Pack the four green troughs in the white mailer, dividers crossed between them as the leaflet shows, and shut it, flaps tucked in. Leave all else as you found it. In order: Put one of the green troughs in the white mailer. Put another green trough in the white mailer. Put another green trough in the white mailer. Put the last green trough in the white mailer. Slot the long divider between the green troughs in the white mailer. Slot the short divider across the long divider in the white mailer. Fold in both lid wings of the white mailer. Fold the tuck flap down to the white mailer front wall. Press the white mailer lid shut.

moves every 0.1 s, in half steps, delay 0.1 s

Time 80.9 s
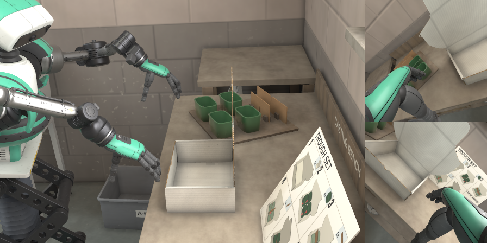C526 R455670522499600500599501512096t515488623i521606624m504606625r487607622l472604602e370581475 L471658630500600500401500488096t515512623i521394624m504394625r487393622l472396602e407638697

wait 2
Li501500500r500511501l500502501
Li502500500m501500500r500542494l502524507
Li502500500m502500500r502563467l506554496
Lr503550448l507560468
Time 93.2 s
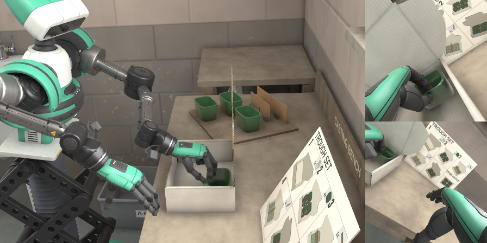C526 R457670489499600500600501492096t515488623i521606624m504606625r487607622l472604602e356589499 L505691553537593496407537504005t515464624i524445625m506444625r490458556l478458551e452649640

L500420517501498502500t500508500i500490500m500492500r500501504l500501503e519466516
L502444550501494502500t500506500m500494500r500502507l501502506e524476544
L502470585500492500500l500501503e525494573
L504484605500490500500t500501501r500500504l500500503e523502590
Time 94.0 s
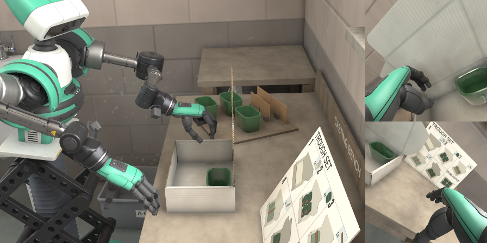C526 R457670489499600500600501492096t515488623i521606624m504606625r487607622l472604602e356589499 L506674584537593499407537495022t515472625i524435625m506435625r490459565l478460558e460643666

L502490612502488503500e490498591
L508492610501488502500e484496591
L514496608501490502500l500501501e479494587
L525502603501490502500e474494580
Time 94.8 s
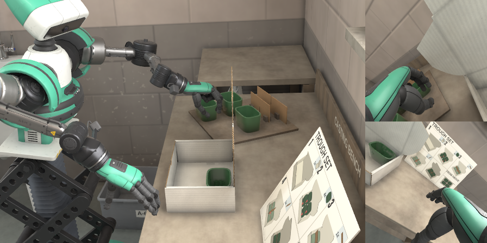C526 R457670489499600500600501492096t515488623i521606624m504606625r487607622l472604602e356589499 L515674629535594506408535481022t515472625i524435625m506435625r490459566l478461560e452642702

L566524581501490502500e481498531
L567524580500490500500e484496526
L566524578500490500500
L566524578502490499500
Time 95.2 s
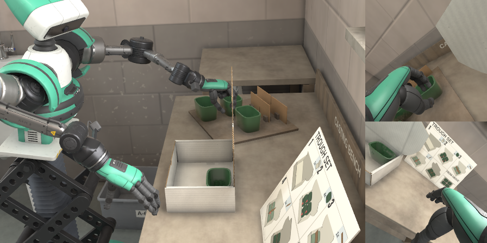C526 R457670489499600500600501492096t515488623i521606624m504606625r487607622l472604602e356589499 L530679646533594509409534475022t515472625i524435625m506435625r490459566l478461560e448641710

L561520574502492499500
L538514546
L512504516499498498500
hold
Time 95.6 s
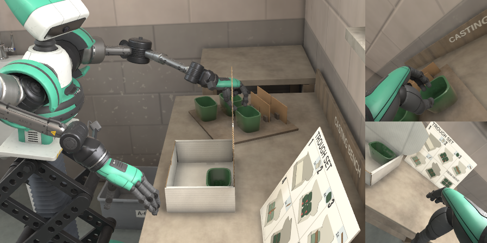C526 R457670489499600500600501492096t515488623i521606624m504606625r487607622l472604602e356589499 L540683659532594511411534471022t515472625i524435625m506435625r490459566l478461560e447642712

L499498498
L500504500
L498530501
L497556502500502500500t500496500i500503500m501502500e496514498
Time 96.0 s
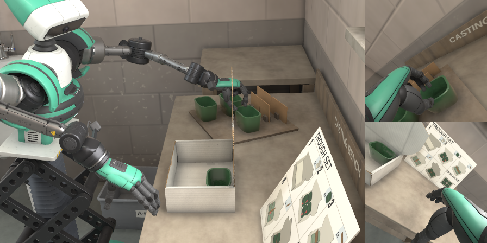C526 R457670489499600500600501492096t515488623i521606624m504606625r487607622l472604602e356589499 L540683659533594511411534470022t515472625i524435625m506435625r490459566l478461560e446642712

L498552501t500494500i500505500m501504500
L500530500t500494500i500506500m500504500
L500520500t500494500i500506500m500505500
L498516501t500495500i499506500m500505500
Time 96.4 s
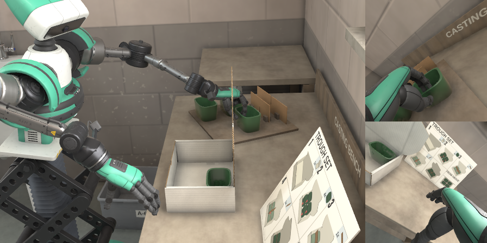C526 R457670489499600500600501492096t515488623i521606624m504606625r487607622l472604602e356589499 L540693659533594510411534471012t515466625i524440626m506439625r490459566l478461560e446645711

Lt500495500i499506500m500505500
L500502500t500495500i500506500m500505500
Lt500499499i500503499m500505500
Li500501499m500503500
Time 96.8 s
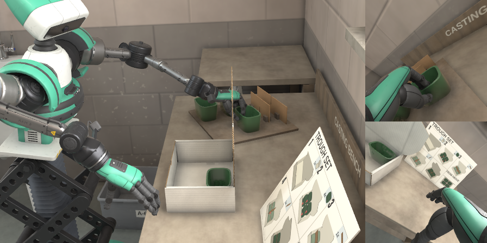C526 R457670489499600500600501492096t515488623i521606624m504606625r487607622l472604602e356589499 L540695659533594510411534471002t515463625i524445626m507445626r490459566l478461560e446646711

Lt502481493i498510496m499506496r500500498l500499499
Lt504466485i496517493m498513492r500500497l501500497
L499498498t506457475i494522489m498518488r500500497l501499497
Lt506459476i493523489m499519488r500500497
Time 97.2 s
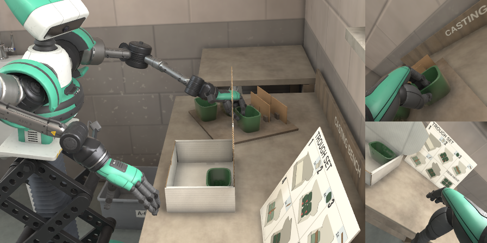C526 R457670489499600500600501492096t515488623i521606624m504606625r487607622l472604602e356589499 L540695659533594510411534471000t515460624i526446626m504446625r490459564l479461558e446646711

Lr500500497l501500497
Lr500500497l500500498
L500494500i494523488r500500497l500500498
L500472500r500500497l500500498
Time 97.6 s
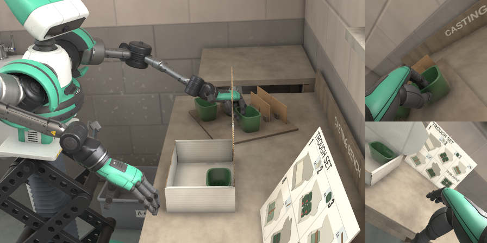C526 R457670489499600500600501492096t515488623i521606624m504606625r487607622l472604602e356589499 L540695659532594510411534471000t515459624i524446626m507446625r490460561l479460555e446646711

L500442500
L500412500r500499497l500499498
L494398499e504460509
L478410486500504500500e501464512
